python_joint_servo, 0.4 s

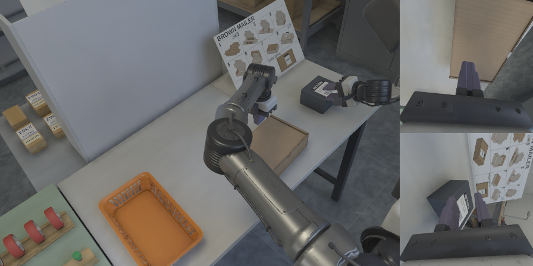R joints 26 70 -43 118 -163 37 152, 542 -371 914, 88 13 -46, 46 3 89, 30. L joints 94 0 -103 64 99 -80 -18, 590 -67 952, 0 0 -100, -99 -17 0, 0. Torso joints 297. Base. Camera 16 497 1743, 60 -35 -72, -60 -79 -12
right.servo_j([0.452, 1.229, -0.751, 2.056, -2.850, 0.653, 2.645])
right.gripper.move(0.030)
left.servo_j([1.641, 0.002, -1.793, 1.118, 1.728, -1.404, -0.309])
left.gripper.move(0.000)
torso.move(0.297)
base.move(0.000, 0.000, 0.000)

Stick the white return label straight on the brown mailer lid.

right.servo_j([0.048, 1.108, -0.287, 2.059, -2.859, 0.600, 2.451])
left.servo_j([1.642, 0.001, -1.793, 1.118, 1.729, -1.405, -0.308])
